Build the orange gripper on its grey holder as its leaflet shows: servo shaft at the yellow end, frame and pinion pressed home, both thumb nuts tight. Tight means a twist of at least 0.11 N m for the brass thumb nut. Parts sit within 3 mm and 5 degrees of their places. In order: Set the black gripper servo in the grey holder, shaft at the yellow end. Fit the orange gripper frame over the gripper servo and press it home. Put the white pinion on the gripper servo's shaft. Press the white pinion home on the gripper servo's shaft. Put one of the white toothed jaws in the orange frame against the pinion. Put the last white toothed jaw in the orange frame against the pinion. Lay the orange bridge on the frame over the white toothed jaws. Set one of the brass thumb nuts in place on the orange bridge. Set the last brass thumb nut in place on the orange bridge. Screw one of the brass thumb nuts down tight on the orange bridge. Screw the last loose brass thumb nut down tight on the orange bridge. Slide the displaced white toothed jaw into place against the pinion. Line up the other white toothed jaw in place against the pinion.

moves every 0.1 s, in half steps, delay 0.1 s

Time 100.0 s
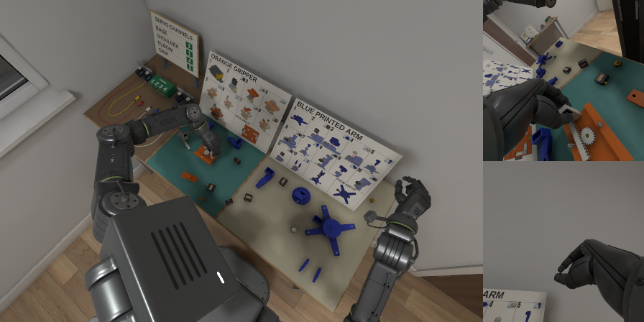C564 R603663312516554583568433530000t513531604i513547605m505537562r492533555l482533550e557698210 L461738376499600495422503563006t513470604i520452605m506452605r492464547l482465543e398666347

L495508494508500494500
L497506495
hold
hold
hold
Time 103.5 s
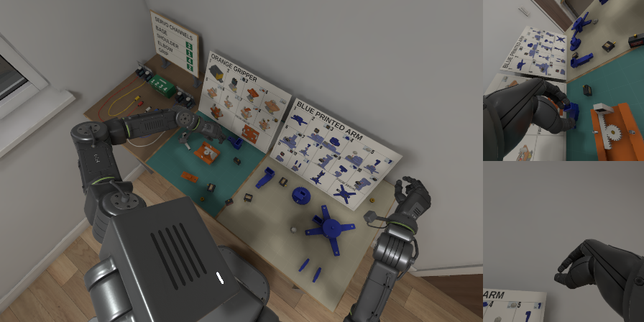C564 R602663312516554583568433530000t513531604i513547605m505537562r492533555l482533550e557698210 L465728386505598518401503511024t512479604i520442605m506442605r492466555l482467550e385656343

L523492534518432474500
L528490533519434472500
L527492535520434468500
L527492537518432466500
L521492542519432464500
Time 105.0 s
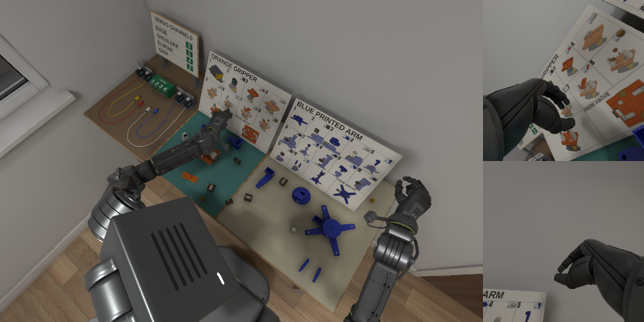C564 R603663312516554583568433530000t513531604i513547605m505537562r492533555l482533550e557698210 L477724407514583555462555426024t512479604i520442605m506442605r492466555l482467550e398693325

hold
hold
hold
B500499504
B499495516
B499490533
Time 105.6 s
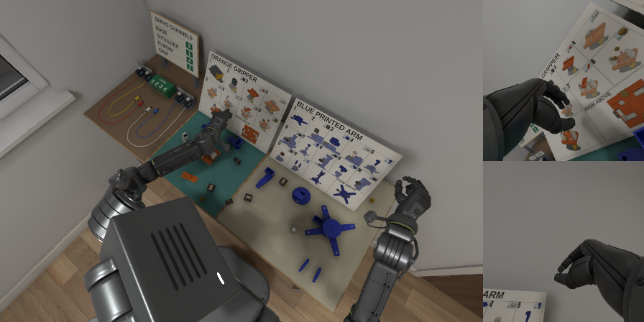C564 R602663313516554583568433530000t513531604i513547605m505537562r492533555l482533550e557698211 L476725407513582555463556426024t512479604i520442605m506442605r492466555l482467550e398694324

B498486549
L501496496 B498482560
B498481566
B498481565
B498483558
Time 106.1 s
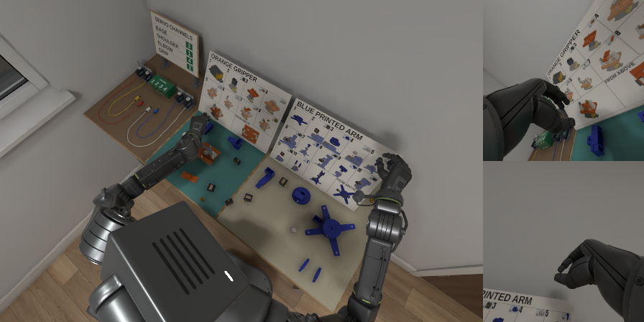C564 R592663332500554584562433542000t513531604i513547605m505537562r492533555l482533550e566698224 L450725402503582557477556420024t512479604i520442605m506442605r492466555l482467550e389694306

B498486547
B499491531
B499496514
hold
hold
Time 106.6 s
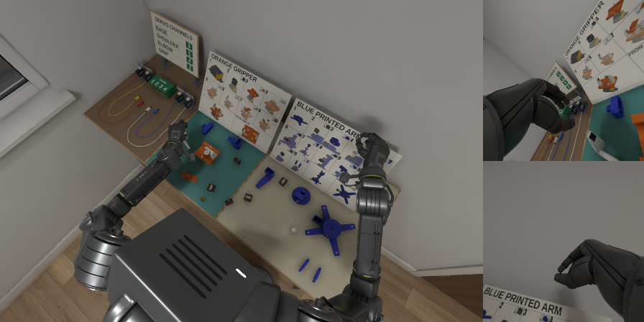C564 R581664346488554584555433551000t513531604i513547605m505537562r492533555l482533550e572698236 L431724395494582557489556418024t512479604i520442605m506442605r492466555l482467550e385694291

hold
hold
hold
L498494501500496487500
L492490506499492475500
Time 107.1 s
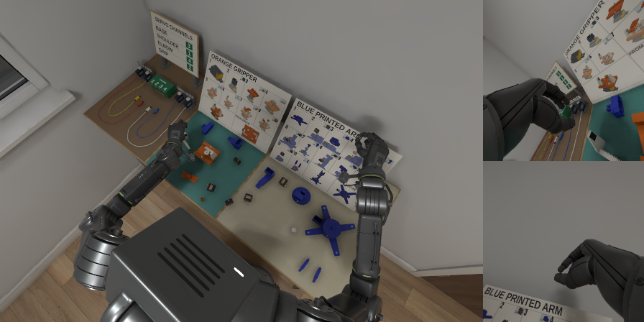C564 R581663346488554584555433551000t513531604i513547605m505537562r492533555l482533550e572698235 L431725395495582557489556418024t512479604i520442605m506442605r492466555l482467550e384694291

L485482514497486453500
L479476521493482438500
L476472526491480424500
L475470528488478419500
L475472528485476416500e501496511
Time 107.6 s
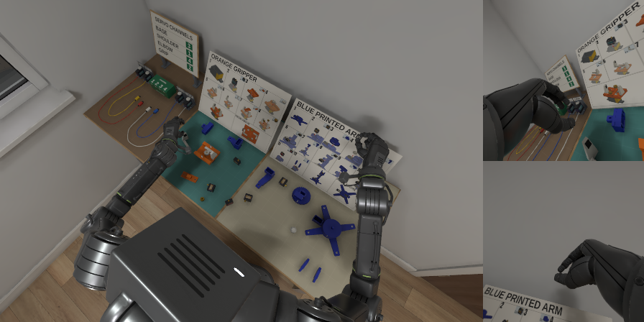C564 R581663346488554584555433551000t513531604i513547605m505537562r492533555l482533550e572698235 L429722398515582555514553416024t512479604i520442605m506442605r492466555l482467550e385695290

L475476530481476415500
L475496530477478416500
L475524528474480417500
L478562525475484428500
L484592520479488442500
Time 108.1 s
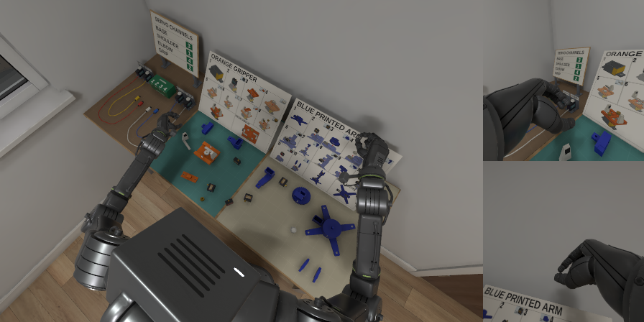C564 R581663346488554584555433551000t513531604i513547605m505537562r492533555l482533550e572698235 L425719404552569550550523416024t512479604i520442605m506442605r492466555l482467550e385694293

L488604511486492463500
L493596504
L496576499
L499554498
L499530498
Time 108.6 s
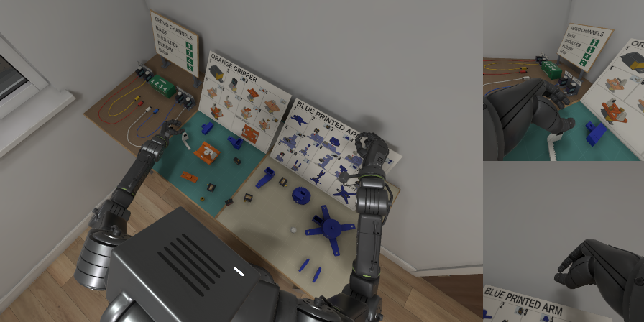C564 R581663346488554584555433551000t513531604i513547605m505537562r492533555l482533550e572698235 L424737407567557547557500418024t512479604i520442605m506442605r492466555l482467550e390695296

hold
hold
L501500498
hold
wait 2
L500514500
